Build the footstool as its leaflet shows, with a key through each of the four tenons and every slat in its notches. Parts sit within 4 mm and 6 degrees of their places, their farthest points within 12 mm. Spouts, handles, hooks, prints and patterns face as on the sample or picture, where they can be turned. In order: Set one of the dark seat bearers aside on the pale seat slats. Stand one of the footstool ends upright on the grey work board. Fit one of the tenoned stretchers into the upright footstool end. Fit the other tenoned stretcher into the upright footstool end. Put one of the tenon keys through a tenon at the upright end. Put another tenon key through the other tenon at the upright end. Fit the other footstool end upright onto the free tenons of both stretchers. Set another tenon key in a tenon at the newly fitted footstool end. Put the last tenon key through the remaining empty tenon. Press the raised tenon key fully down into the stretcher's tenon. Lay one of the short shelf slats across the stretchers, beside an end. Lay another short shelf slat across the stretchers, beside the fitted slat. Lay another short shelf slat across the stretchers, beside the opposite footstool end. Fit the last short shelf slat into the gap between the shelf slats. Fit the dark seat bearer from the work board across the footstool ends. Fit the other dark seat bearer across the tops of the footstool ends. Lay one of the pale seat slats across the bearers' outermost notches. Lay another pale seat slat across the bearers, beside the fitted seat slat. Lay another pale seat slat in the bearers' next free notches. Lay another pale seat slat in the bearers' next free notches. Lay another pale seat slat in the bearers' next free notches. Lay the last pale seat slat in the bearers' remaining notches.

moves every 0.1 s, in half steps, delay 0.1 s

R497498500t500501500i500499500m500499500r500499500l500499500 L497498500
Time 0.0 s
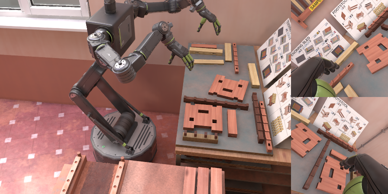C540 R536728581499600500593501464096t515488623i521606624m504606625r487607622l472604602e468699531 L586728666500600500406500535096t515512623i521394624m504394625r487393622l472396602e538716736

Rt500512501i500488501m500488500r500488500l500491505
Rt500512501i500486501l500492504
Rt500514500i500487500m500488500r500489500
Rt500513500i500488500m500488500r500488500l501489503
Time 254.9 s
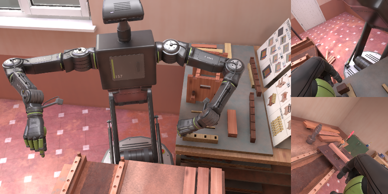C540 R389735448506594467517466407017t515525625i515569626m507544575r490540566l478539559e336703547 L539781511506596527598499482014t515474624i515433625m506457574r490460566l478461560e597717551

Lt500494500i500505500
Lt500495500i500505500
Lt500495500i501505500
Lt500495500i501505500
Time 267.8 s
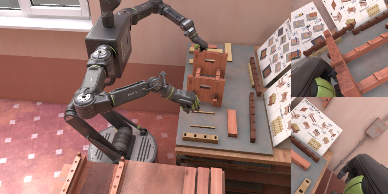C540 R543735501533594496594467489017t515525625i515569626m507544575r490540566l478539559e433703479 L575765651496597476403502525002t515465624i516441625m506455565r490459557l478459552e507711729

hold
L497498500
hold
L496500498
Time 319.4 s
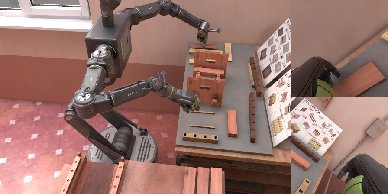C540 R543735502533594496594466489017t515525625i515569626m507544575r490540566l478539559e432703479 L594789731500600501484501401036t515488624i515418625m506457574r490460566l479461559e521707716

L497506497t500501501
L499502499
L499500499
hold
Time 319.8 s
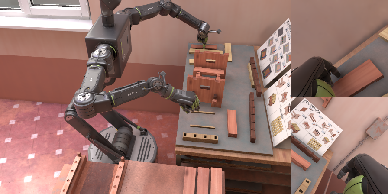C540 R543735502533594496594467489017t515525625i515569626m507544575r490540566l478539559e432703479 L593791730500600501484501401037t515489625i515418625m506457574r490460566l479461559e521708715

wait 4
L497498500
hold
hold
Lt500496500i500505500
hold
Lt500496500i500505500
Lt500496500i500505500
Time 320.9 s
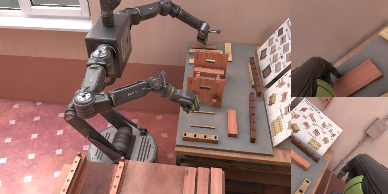C540 R543735502533594496594466489017t515525625i515569626m507544575r490540566l478539559e432702479 L593791730500600501484501401033t515487625i515421625m506457574r490460566l479461559e521708715

Lt500496500i500505500
Lt500496500i500505500
L499498499t500495500i500501500
Lt500497499i500503499
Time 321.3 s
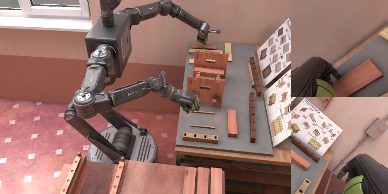C540 R543735502533594496594466489017t515525625i515569626m507544575r490540566l478539559e432702479 L593791730500600501484501401026t515483625i515426626m506457574r490460566l479461559e521708715

Lt500493498i501509498m500500498r500500498l500500499
Lt501489498i502514498m500500497r500500497l500500497
Lt501487498m500500497r500500497l501500497
L499494501i501513498m500500497r500500497
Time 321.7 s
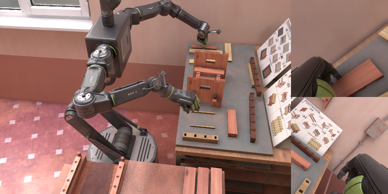C540 R543735502533594496594467489017t515525625i515569626m507544575r490540566l478539559e432703479 L593791730500600501484501401025t515482624i516428625m506456572r490460564l479460557e521708715

L499488501t501486498m500500497r500500497l501499498
L499478501m500500497r500500497l500500498
L497468497m500500497r500500497l500500498
L497454489
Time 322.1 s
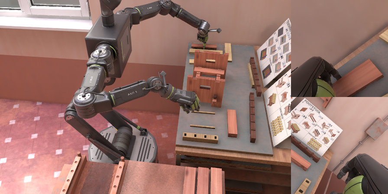C540 R543735502533594496594467489017t515525625i515569626m507544575r490540566l478539559e432703479 L594788730500600501484501401024t515482624i515428626m506456568r490460560l479460554e521707716

L496444476t501487498m500500497r500499497l500499498
L492440457
L491440439501502501500e503466494
L492438422m500499498r499499499l500499499e509464486
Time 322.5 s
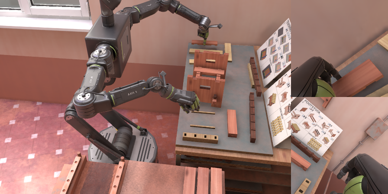C540 R543735502533594496594466489017t515525625i515569626m507544575r490540566l478539559e432702479 L593777723500600501484501401024t515482624i515428626m506456565r491459557l479459552e519702718

L491440412500502500500e513472482
L489442411500502500500e515472478
L489442411500504500500r500499499l500500499
L491442412
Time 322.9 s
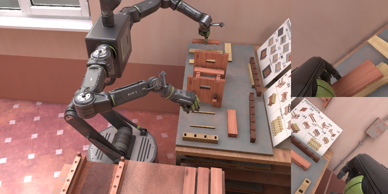C540 R543735501533594496594467489017t515525625i515569626m507544575r490540566l478539559e432703479 L591764704500600501482501402025t515482624i515428626m506455563r490458557l478458551e522695714

L489442411499502501500
L489442411e521470458
L491442412500502500500e522466451
L491442412500504500500
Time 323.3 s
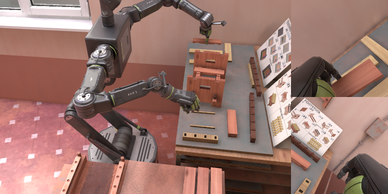C540 R543735501533594496594467489017t515525625i515569626m507544575r490540566l478539559e432703479 L589752684500600501481501402025t515482624i515428626m506455563r490457556l478458551e526689707

L489442411
L489444411499502501500
L491446412500502500500e514460434
L489452411500504500500e512454425
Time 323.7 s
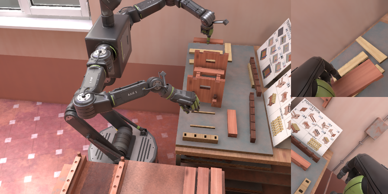C540 R543735501533594496594467489017t515525625i515569626m507544575r490540566l478539559e432703479 L587740664500600501479501402025t515482624i515428626m506455563r490457556l478458551e530683696

L489460408e507456418
L489478405e510476415
L489492402500502500500e512496417
L489514405499504501500e513512418
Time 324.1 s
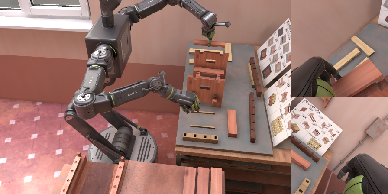C540 R543735501533594496594466489017t515525625i515569626m507544575r490540566l478539559e432703479 L586733643500600501477501403025t515482624i515428626m506455563r490457556l478458551e532674678

L489532411e512524422
L490552423500502500500e510534429
L491568436
L494584453499502499500
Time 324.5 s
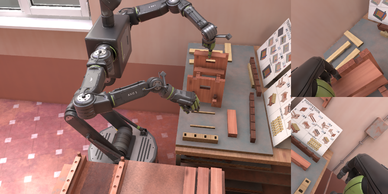C540 R543735501533594497594467489017t515525625i515569626m507544575r490540566l478539559e432703479 L584742624499600502475501403025t515482624i515428626m506455563r490457556l478458551e534679662

L495592469
L495588480
L495578486
L497556491
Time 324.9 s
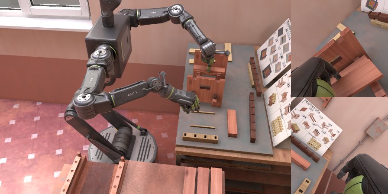C540 R543735501533594496594467489017t515525625i515569626m507544575r490540566l478539559e432703479 L583761617500600501475501403025t515482624i515428626m506455563r490457556l478458551e536691653

L499534496
L497514500
hold
hold
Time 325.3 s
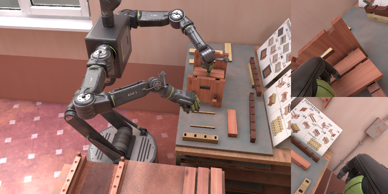C540 R543735501533594497594466489017t515525625i515569626m507544575r490540566l478539559e432703479 L583769615500600501474501403025t515482624i515428626m506455563r490457556l478458551e537697651

hold
hold
hold
L498496504
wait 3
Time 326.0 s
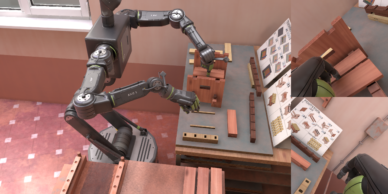C540 R543735501533594497594466489017t515525625i515569626m507544575r490540566l478539559e432703479 L583768615500600501474501403025t515482624i515428626m506455563r490457556l478458551e537697651

L498500504
L498504504
L497508506499502501500
L497510506
L497512506
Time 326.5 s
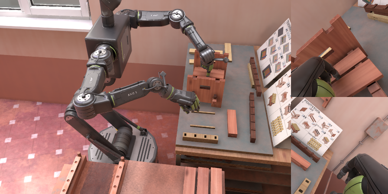C540 R543735501533594497594466489017t515525625i515569626m507544575r490540566l478539559e432703479 L583770616500600501474501404025t515482624i515428626m506455563r490457556l478458551e537697651

L496512504499500499500
L497508503
L499506501
L499506501
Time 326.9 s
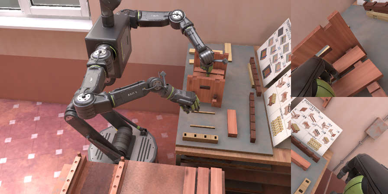C540 R543735501533594497594466489017t515525625i515569626m507544575r490540566l478539559e432703479 L583772616500600500474500404025t516482624i515428626m506455563r490457556l478458551e537699652

L498504504
hold
hold
Lt499508500i500501500l501500500
Lt498511500i500500501
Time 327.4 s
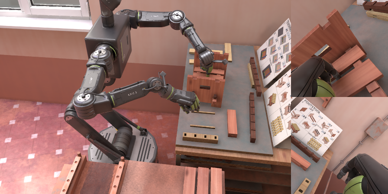C540 R543735501533594497594466489017t515525625i515569626m507544575r490540566l478539559e432703479 L583773616500600500474500404025t516482624i515428626m506455563r490457556l478458551e537699652

Lt499511499i500499500
L499502501t499509499i500499500
Lt500502500
Lt500499500
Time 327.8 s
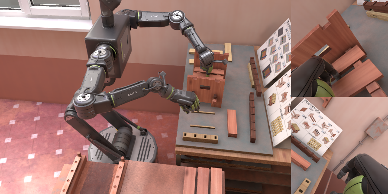C540 R543735501533594497594466489017t515525625i515569626m507544575r490540566l478539559e432703479 L583773616500600500474501404038t514495624i515428626m506455563r490457556l479458551e537699652

Lt500497500
Lt500498500
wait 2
L497500503
L494498503
L490494504
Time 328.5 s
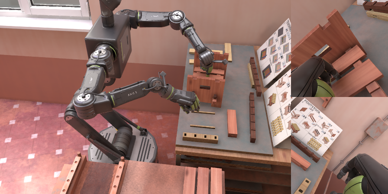C540 R543735501533594497594466489017t515525625i515569626m507544575r490540566l478539559e432703479 L583773616500600500474501404035t514492624i515428626m506455563r490457556l479458551e537699652

L487488507
L487476504500502500500
L490464501500504500500i500501500
L496452498500510500500
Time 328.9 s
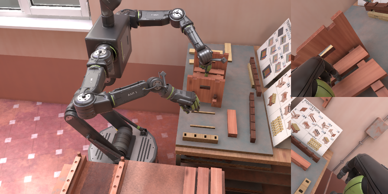C540 R543735501533594497594466489017t515525625i515569626m507544575r490540566l478539559e432703479 L581770617500600500472501404036t514492624i515428626m506455563r490457556l479458551e537697654

L503442492500516500500t500499500
L510434485500524500500e493456496
L516430479500530500500
L518430475500534500500
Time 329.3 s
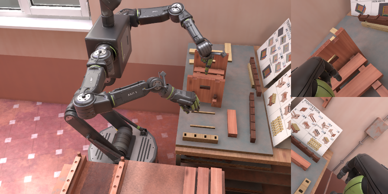C540 R543735501533594497594466489017t515525625i515569626m507544575r490540566l478539559e432703479 L582757614500600501459501409035t514492624i515428626m506455563r490457556l479458551e536690655

L518432475500534500500
L519432476499534499500
L519436476497534500500
L517444478500532500500t500499501
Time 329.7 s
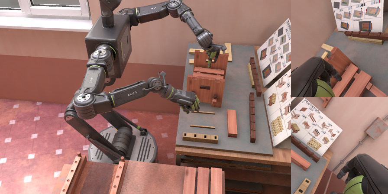C540 R543735501533594497594466489017t515525625i515569626m507544575r490540566l478539559e432703479 L587743608500600500437500422035t514492624i515428626m506455563r490457556l479458551e535682655

L515452481500528500500e492476494
L509466486499520499500t500499500
L504476493499512499500
L501490499500506500500
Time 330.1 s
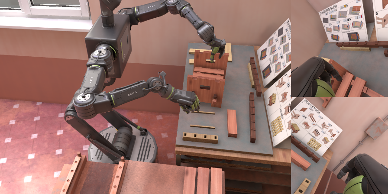C540 R543735501533594497594466489017t515525625i515569626m507544575r490540566l478539559e432702479 L590734604500600500424500435033t514490625i515428626m506455563r490457556l479458551e533677655

hold
hold
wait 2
B503498495
B510493481
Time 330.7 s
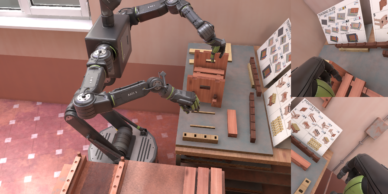C540 R543735501533594497594466489017t515525625i515569626m507544575r490540566l478539559e432702479 L590733603500600500423500437033t514490624i515428626m506455563r490457556l479458551e533676655

B520485463
B528479449
B532476443
B531476445
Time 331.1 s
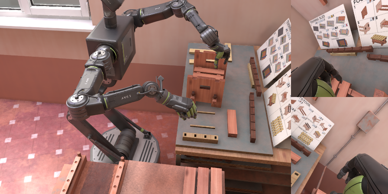C540 R537734486533594493592466480017t515525625i515569626m507544575r490540566l478539559e426702474 L594733583500600500417500445033t514490624i515428626m506455563r490457556l479458551e543677638

B525481456
B514489473
hold
hold
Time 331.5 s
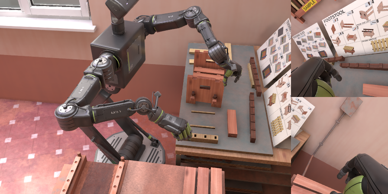C540 R529736461531594490589467468017t515525625i515569626m507544575r490540566l478539559e415702466 L598734549500600501410500456033t514490624i515428626m506455563r490457556l479458551e554676614

hold
hold
hold
hold
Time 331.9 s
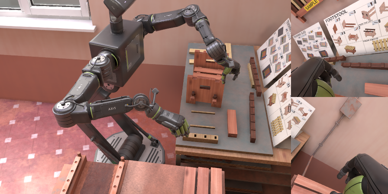C540 R528734464532594489589466468017t515525625i515569626m507544575r490540566l478539559e415702467 L597733553500600500410500456033t514490624i515428626m506455563r490457556l479458551e554676615

hold
hold
hold
hold
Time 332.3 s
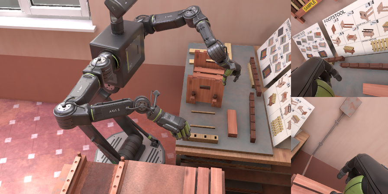C540 R528735462532594489589467468017t515525625i515569626m507544575r490540566l478539559e415702467 L598733551500600500410500456033t514490624i515428626m506455563r490457556l479458551e554676614

L501506499500504500500t501499500i500489499m500501511r500502510l501502508
L504518493500508500500
L507536487500516500500
L509552483500522500500i500497500
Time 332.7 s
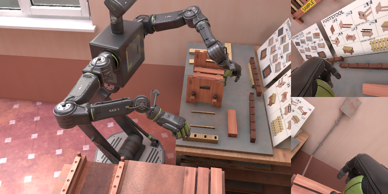C540 R528735462532594489589466468017t515525625i515569626m507544575r490540566l478539559e416702467 L598735551500600500409500459036t515490624i515420625m507457572r490460564l479460557e554678614

L509566480499526501500l500500501
L510576476497530500500
L512580475499532499500e507546490
L509582475499532499500e505546487
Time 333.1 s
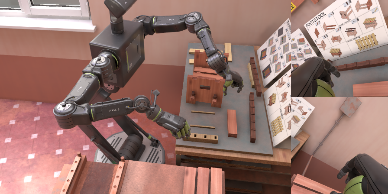C540 R528735463532594489589466468017t515525625i515569626m507544575r490540566l478539559e416702467 L601749546500600500403500477038t516489624i515417625m506456574r490459566l479460559e556686613

L509584475497532500500e503548489
L510584476499530501500
L510576479499528499500
L509566480499524499500
